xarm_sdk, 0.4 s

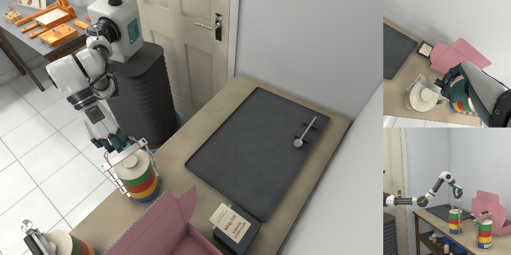R 512 -631 1122, 0 0 -100, 91 -42 0, 13, tips 15 32 124, 24 60 125, 6 60 125, -10 43 56, -22 42 51. Base. Camera 914 -863 1649, -34 53 -77, 89 44 -9
arm.set_servo_cartesian([512.2, -630.8, 1122.3, 180.0, 0.2, 65.3])
arm.set_gripper_position(115)
arm.move_thumb(15.0, 31.7, 124.3)
arm.move_index(24.0, 59.7, 125.2)
arm.move_middle(5.8, 59.7, 125.2)
arm.move_ring(-10.0, 43.0, 56.0)
arm.move_little(-21.7, 41.6, 51.2)
base.move(0.0, 0.0, 0.0)

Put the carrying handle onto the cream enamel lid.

arm.set_servo_cartesian([507.5, -624.1, 1114.8, 181.2, 0.6, 66.1])
arm.set_gripper_position(0)
arm.move_thumb(16.3, 46.1, 120.2)
arm.move_index(22.8, 52.5, 122.9)
arm.move_middle(5.5, 52.5, 122.3)
arm.move_ring(-10.1, 43.3, 55.7)
arm.move_little(-21.0, 40.7, 52.0)
